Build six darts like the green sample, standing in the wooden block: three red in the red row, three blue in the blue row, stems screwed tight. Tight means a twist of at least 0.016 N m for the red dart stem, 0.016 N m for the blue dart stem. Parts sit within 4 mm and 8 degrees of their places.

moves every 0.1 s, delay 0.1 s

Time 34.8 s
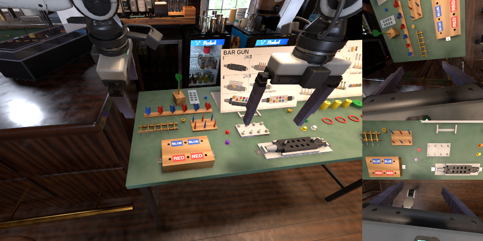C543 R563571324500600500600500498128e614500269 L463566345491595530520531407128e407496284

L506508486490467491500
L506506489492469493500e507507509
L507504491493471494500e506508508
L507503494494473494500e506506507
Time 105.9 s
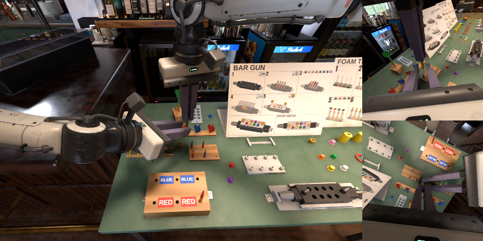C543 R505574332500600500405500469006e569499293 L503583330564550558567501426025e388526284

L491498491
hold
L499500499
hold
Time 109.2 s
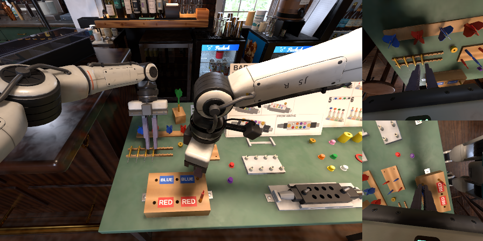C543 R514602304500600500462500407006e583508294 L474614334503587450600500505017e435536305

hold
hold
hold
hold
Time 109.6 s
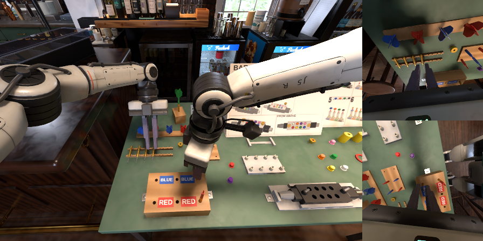C543 R514602304500600500462500407020e583508294 L474614334503587450600500505017e435536305

R500497500
R500492499
R500483500
R500473501500499500500
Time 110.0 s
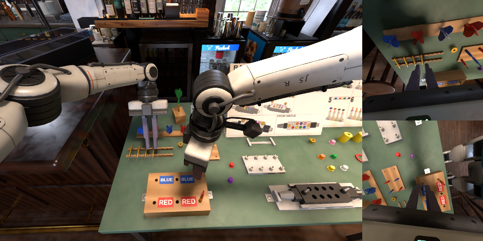C543 R514600304500600500462500407020e584507293 L474614334503587450600500505017e435536305

R501469504500494500500
R502471509500485500500
R504479516500475500500
R506491523500463499500
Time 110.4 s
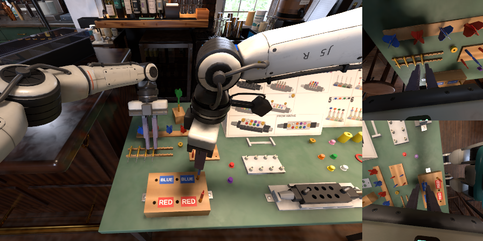C543 R514587307499600500478500402020e587504291 L474614334503587450600500505017e435536305

R507501529500455499500e501514506
R507506531500450500500e501517507
R508508532500448500500e501518507
R508508533500447500500e498517507
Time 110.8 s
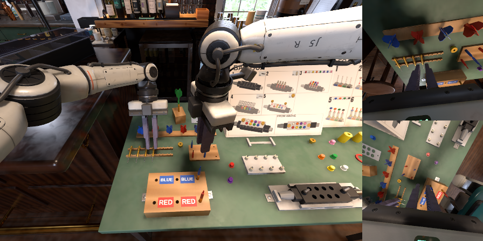C543 R517587319500600499546500411020e587512294 L474614334503587450600500505017e435536305

R508508533501447500500e497515506
R508509532501447500500
R507511530501451500500
R506514526501458500500
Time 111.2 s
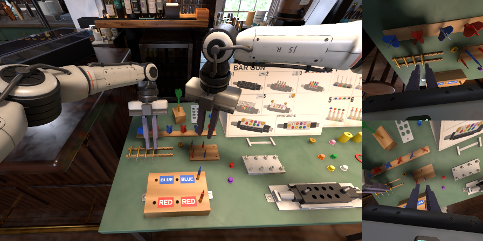C543 R521591334500600499596500471020e586519297 L474614334503587450600500505017e435536305

R504518519500469500500
R503523511501481500500
R501524505501490500500
R501522502
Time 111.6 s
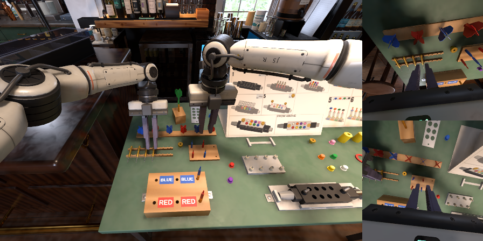C543 R523600341500600499599500511020e584526299 L474614334503587450600500505017e435536305

R500515501
R500507500
hold
hold
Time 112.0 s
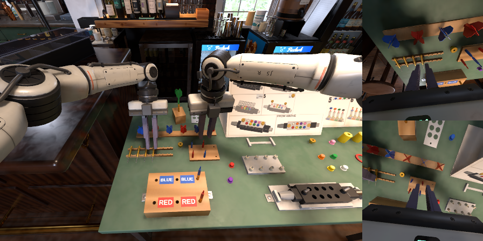C543 R523605341500600500599500512020e584528299 L474614334503587450600500505017e435536305

hold
R500503500 L500501500
R500507500 L500503500
R500514500 L500506500
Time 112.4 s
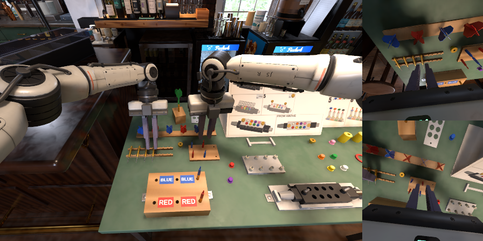C543 R523607341500600500599500512020e584528299 L474615334503587450600500505017e436536305

R500518501 L501508500
R500520501 L501509501500501500500
R500520500 L501509501
R500517500 L500509500
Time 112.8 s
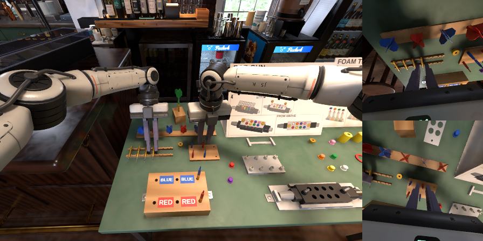C543 R523615341500600500599500512020e583533300 L474618334502587450600500504017e437539305

R500513500 L500508500
R500509500 L500506500
R500506500 L500505500
R500504500
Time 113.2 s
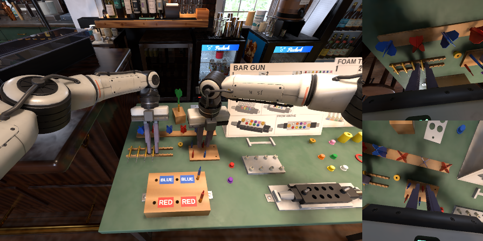C543 R522620341500600500599500512020e583535300 L474621334502587450600500504017e438541305

hold
hold
R500500500500499500480 L500500500500500500483
hold
hold
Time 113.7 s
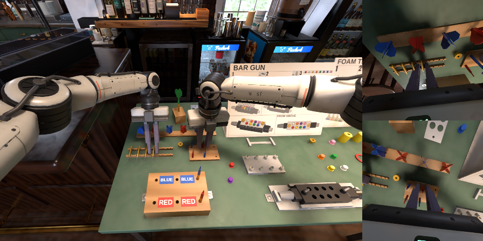C543 R522620341500600500599500513020e583535300 L474622334502587450600500504017e438541305

hold
hold
hold
hold
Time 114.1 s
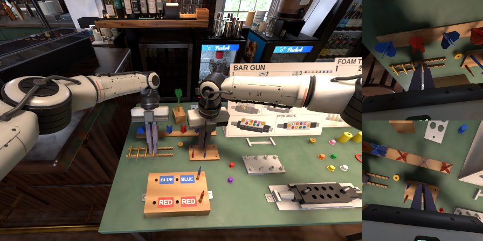C543 R522620341500600500599500513006e583535300 L474622334502587450600500504007e438541305

hold
R500494500e499492500 L500496500
R500488500e500491500 L500492500
R500478500e502489499 L501487500503501500500
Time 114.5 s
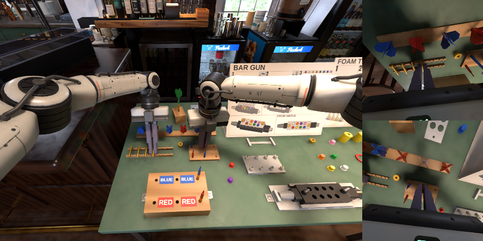C543 R522618341500600500599500513006e583533300 L474620334502587450600500504007e437539305

R500470500 L503483500506503500500
R500462499500497500500 L507480500513507500500
R499456498500494500500 L511479501519511499500
R498454497500489499500 L514480501524514498500e476458490
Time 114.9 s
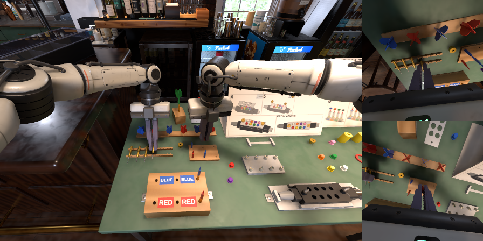C544 R522604341500600500599500516006e585526299 L476613334498593464600500496007e429527304

R496454496500485499500 L517482501528516496500e476459487
R495454495499481500500 L519482501530517493500e475462484
R495453494499479500500 L521480500530517491500e476468483
R495454494500479500500 L523479499529518489500
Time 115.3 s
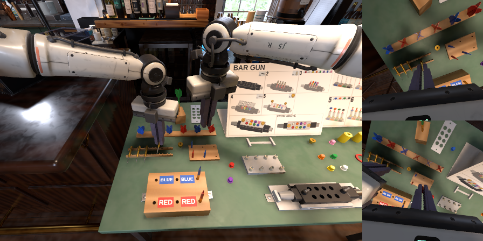C543 R521583339500600500592500540006e583517297 L484605336502600508596500472007e418510297

R494456494500480500500 L524479499528518487500
R492464494500484500500 L525477498528518485500
R489473494500488499500 L526476497527518484500
R485484493500493499500 L525476496525518482500
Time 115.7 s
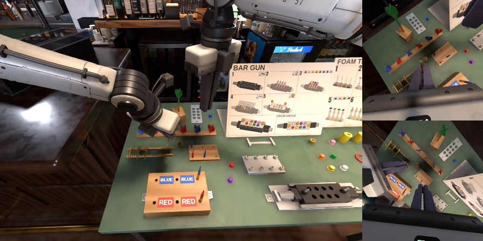C543 R518566336500600500577500564006e579510296 L494595335529585545585500447007e407507291

R482493493500497500500 L525476496523517481500
R481498494 L521478496519514482500
R481500494e486495501 L516482497515511485500
R484501494 L509489498509507491500
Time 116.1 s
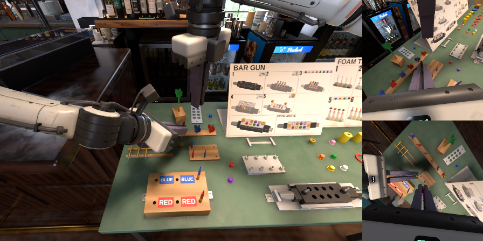C543 R511563334500600500574500567006e575509297 L504586333557559557571499430007e396519288

R488501495
R493500497 L501499501501500500500
hold
hold
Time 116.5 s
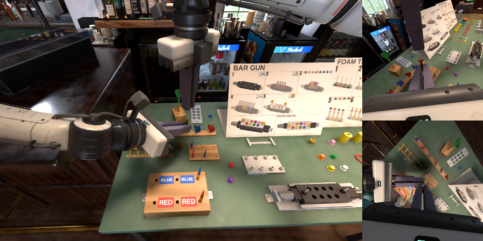C543 R505563332500600500574500567006e571508297 L506583332565550558567500426007e392525287

hold
R500503501
R500507501
R500512501
R501515501
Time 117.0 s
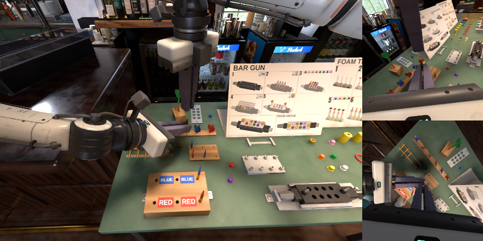C543 R505565332500600500574500567006e571509297 L506583332564550558567500426007e392525287

R501516500
R500515500
R500513500
R500509500
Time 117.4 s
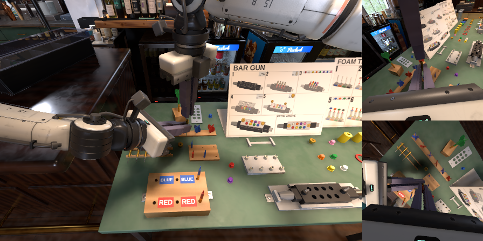C543 R505572332500600500574500567006e572512298 L506583332564550558567500426007e392525287

R500506500
R500504500500503500500
R500503500500524500500 L500500500
R500502500500547500500 L500499500
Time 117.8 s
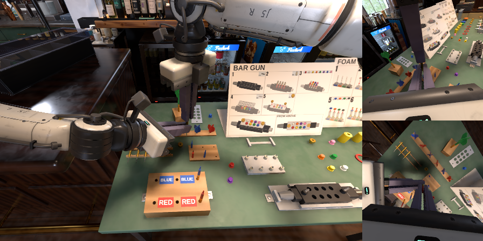C543 R505574332500600500579500562006e572513298 L506584332564550558567500426007e392525287

R500498500500557500500e499489496
R500495500500554500500
R499495500500533500500
R499497500500511500500
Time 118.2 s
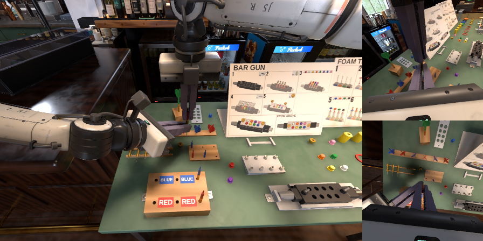C543 R506573332500600500599500489006e572509297 L506583333565550558567500426007e391525287

hold
hold
R500500500500525500500
R500502500500550500500
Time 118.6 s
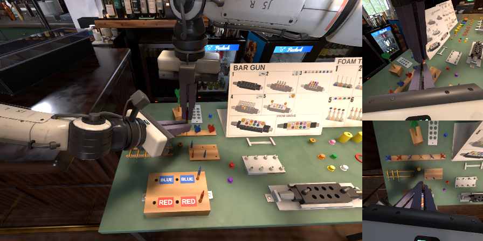C543 R505573332500600500598500480006e571508297 L506582333565549558567500426007e391525286

R500501500500558500500e499490496
R500500500500558500500
R500500500501558500500
R500500500501558500500e497487494
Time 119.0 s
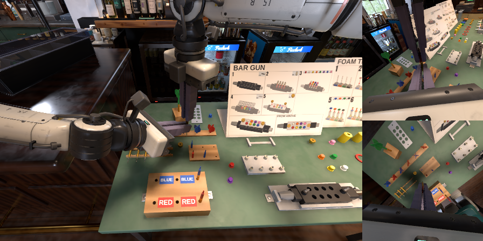C543 R505573332500600499547499412006e571504295 L506583332564550558567500426007e391525287

R500500500500559500500
R500499500500559500500
R500499500500558500500
R500500500500558500500e494486493
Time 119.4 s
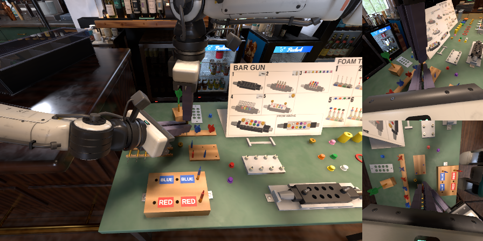C543 R505573332500600500461500408006e569499293 L506583332564550558567500426007e392525287

R500500500500559500500
R500499500500559500500
R500499500500558499500
R500500500500558499500
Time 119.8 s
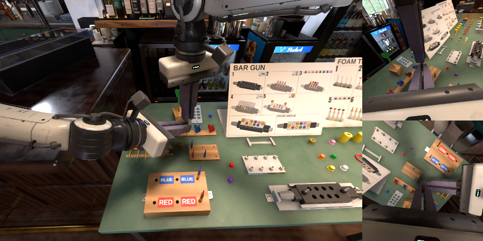C543 R505573332499600500404499473006e566494290 L506583332564550558567500426007e392525287

R499500500500558500500e490486490
R500499500500558500500
R500499500500558499500
R500499500500559499500
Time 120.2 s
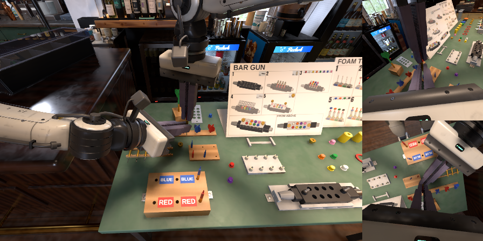C543 R505573332500600500419500558006e562488286 L506583332564550558567500426007e392525287

R500499500500559500500e493492494
R500500500500554500510
R500500500500533500500
R500499500500511500500
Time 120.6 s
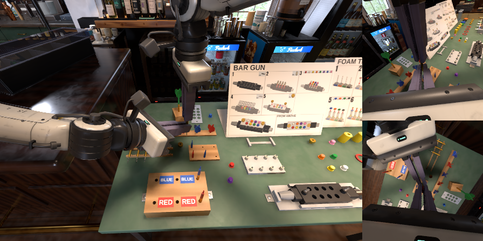C543 R505573332500600500481500598006e559485284 L506583332564550558567500426007e392525287

R500500500
R500500500500496500500e504504504
R500500500500475500500e513512511
R500500500500453500500
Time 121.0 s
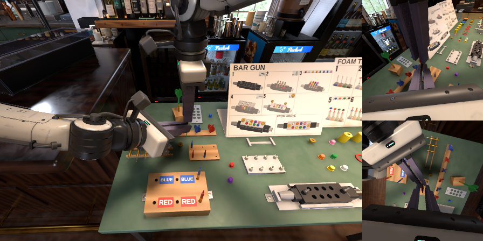C543 R505573332500600500489500599016e559485284 L506583332564550558567500426007e392525287

R501501501500443500500
R500500500500442500500
R500500500500442500500
R500500500500441500500
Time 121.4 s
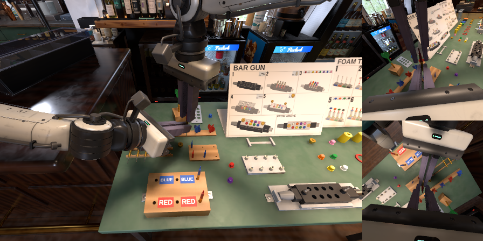C543 R505573332500600500415500553016e566493290 L506583332564550558567500426007e392525287

R500501500500441500500
R500500500500442500500
R500500500500442501500e506510505
R500500500500442501500
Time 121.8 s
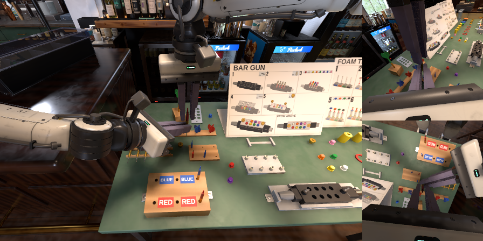C543 R505573332500600500406500466016e569499293 L506583332564550558567500426007e392525287

R500500500500441500500
R500500500500441500500
R500501500500442500500
R500501499500442500500e502508504
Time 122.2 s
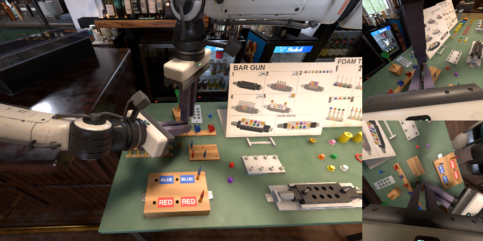C543 R505573332500600500468500405016e571504295 L506583332564550558567500426007e392525287

R500500500500442500500
R500500500500442500500
R500500500500441500500e501505502
R500500500500441500500
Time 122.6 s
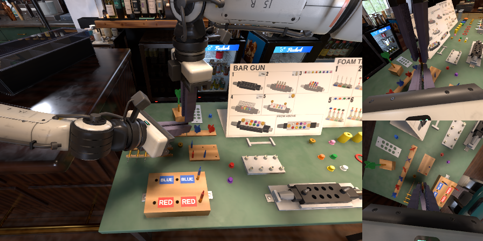C543 R505573332500600500553500415016e572508297 L506583332564550558567500426007e392525287

R500499500500442500500
R500500500500442500500
R500501500500441500500e500506502
R500501500500441500500
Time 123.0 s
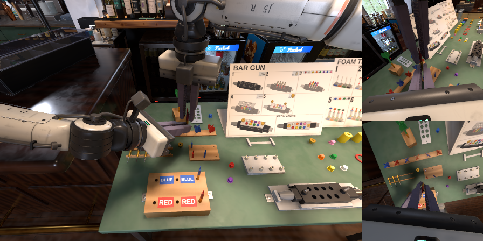C543 R505573332500600500599500489016e572511298 L506583332564550558567500426007e392525287

R499500500500442500500
R500500500500446499484
R500500500500466500500
R500500500500488500500
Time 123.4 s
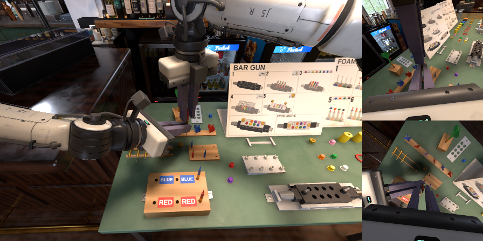C543 R505573332500600500576500565016e572514299 L506583332564550558567500426007e392525287

hold
hold
hold
hold
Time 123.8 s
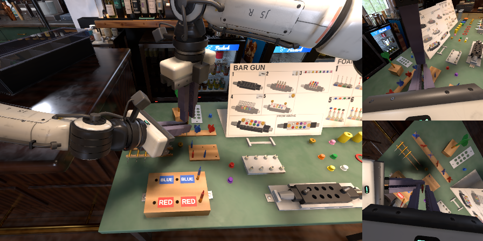C543 R505573332500600500573500568013e572514299 L506583332564550558567500426007e392525287

hold
R500500500500504500500
R500500500500525500500
R500500500500547500500e501492497
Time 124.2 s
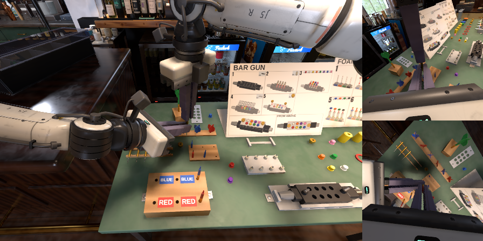C543 R505573332500600500578500562006e572514299 L506583332564550558567500426007e392525287

R500500500500557500500
R500500500500558500500
R500500500500558500500
R500500500500559500500e499490496
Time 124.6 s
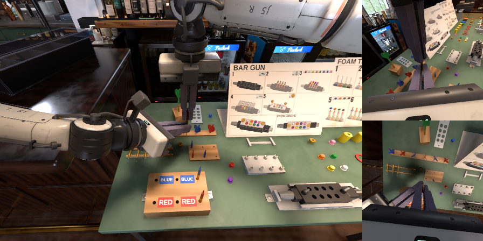C543 R505573332500600500598500482006e572510298 L506583332564550558567500426007e392525287

R499500500500559500500
R499500500500558500500
R500500500501558500500
R500500500501559500500e499488495
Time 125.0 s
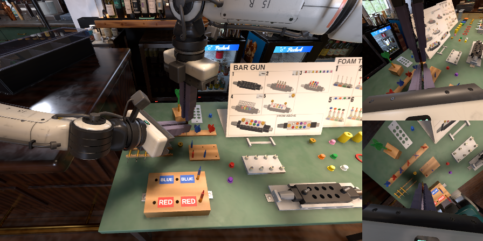C543 R505573332500600499548499412006e571506296 L506583332564550558567500426007e392525287

R500500500500559501500
R499500500500558501500
R500500500500558500500e496487494
R500500500500558500500
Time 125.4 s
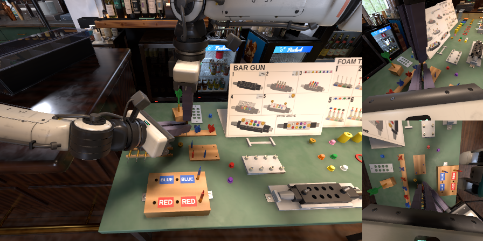C543 R505573332500600499461499408006e570501294 L506583332564550558567500426007e392525287

R499500500501559500500
R500500500501559499500
R500500500500558500500
R500500501500558500500e492487492
